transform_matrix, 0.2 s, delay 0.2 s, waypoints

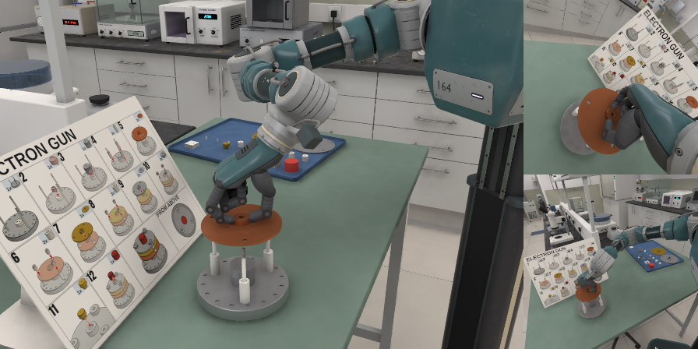R 532 4 130, 0 1 -100, 95 -30 -1, 10, tips 17 29 107, 17 64 108, 6 45 63, -10 43 56, -22 42 51. Base. Camera 805 635 523, -40 -82 -41, -90 44 -1
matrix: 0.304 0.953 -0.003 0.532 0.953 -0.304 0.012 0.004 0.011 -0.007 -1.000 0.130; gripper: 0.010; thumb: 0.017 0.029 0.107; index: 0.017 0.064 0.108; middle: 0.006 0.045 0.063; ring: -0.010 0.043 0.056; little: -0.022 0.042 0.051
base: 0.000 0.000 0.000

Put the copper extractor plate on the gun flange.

matrix: 0.304 0.953 -0.003 0.533 0.953 -0.304 0.012 0.004 0.011 -0.007 -1.000 0.120; gripper: 0.000; thumb: 0.019 0.044 0.100; index: 0.020 0.052 0.103; middle: 0.006 0.044 0.063; ring: -0.011 0.042 0.056; little: -0.021 0.041 0.051
base: 0.000 0.000 0.001
